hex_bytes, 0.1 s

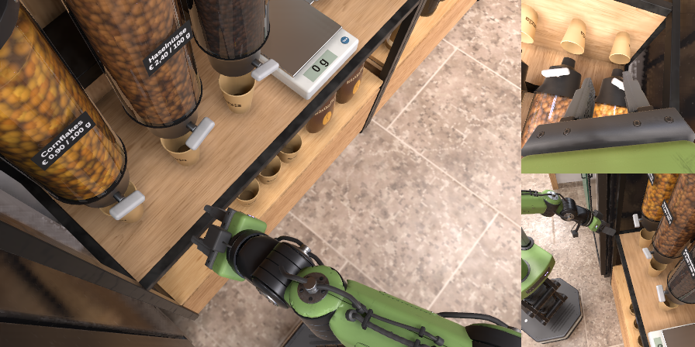R -97 757 190, -55 70 46, -38 28 -88, 45. Camera 1942, -1 94 35, 100 1 0

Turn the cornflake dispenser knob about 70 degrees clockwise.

7B384689086F7546F4856
